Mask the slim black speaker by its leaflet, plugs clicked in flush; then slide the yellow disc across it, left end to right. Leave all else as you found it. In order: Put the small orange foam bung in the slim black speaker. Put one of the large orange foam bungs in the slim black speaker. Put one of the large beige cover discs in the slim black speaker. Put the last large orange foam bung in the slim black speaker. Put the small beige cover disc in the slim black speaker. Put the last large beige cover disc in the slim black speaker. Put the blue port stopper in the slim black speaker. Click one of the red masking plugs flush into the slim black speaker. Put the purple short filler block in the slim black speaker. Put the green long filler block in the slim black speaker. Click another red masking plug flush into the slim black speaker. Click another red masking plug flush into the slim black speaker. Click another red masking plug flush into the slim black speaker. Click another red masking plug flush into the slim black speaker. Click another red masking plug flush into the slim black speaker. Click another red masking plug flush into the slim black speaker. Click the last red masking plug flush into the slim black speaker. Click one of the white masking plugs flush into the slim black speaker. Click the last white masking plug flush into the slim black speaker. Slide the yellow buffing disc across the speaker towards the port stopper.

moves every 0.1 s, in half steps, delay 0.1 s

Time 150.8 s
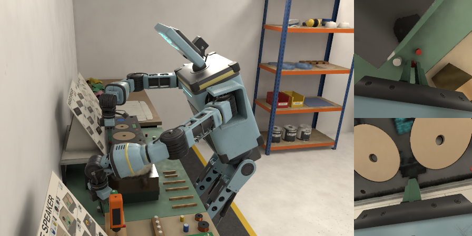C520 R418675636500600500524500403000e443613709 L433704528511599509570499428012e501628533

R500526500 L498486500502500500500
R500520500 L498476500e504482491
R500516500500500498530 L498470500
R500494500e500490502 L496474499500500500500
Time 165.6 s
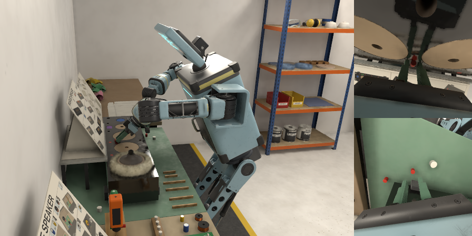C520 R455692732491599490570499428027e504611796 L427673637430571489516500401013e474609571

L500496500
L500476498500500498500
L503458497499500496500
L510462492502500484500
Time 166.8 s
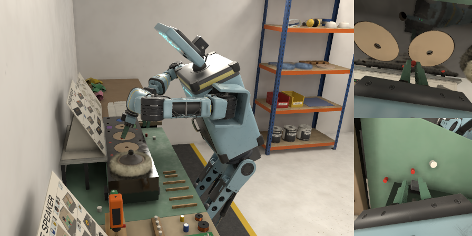C520 R456692732491599490570499428027e504611796 L437666631469595496514500401012e478604561

L528502484504502464500
L528502484504502464500
L529502482502500464500
L529500482502500464500e500506498
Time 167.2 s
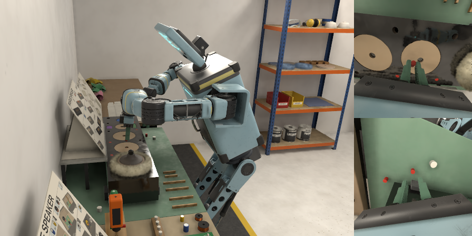C520 R455692732491599490570499428027e504611796 L443667628495600500512500401012e479606559

L528500484504502464500
L526500484504502464500
L529498482502502464500
L529498482502502464500
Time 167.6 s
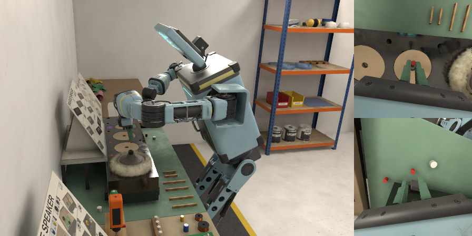C520 R456692732491599490570499428027e504611796 L449666624523597503511500401012e479609558

L529498482502502464500
L528498484502502464500
L526496484502502466500
L527502482502502466500e499516506
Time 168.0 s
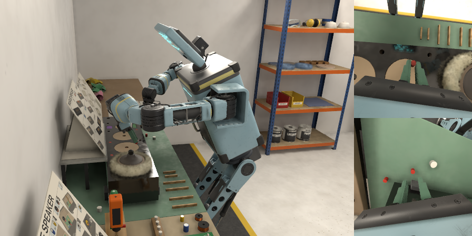C520 R455692732490599490570499428027e504611796 L455666620548587504509500400012e479613559

L527508482502502466500e496510509
L522522487501502471500e495508513
L512528493500502482500e497512512
L505520495
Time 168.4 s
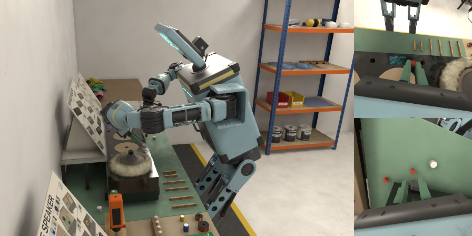C520 R456692732491599490570499428027e504611796 L461667617568573505507500400012e478616561

L502508499
hold
hold
R501532502 L500504500
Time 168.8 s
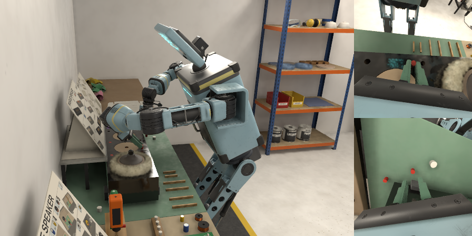C520 R455692732490599490570499428027e504611796 L462670616571571505507500400012e478617562

R501558504 L498508500
R501544502 L498510500
L500506500500500500518
R500500500
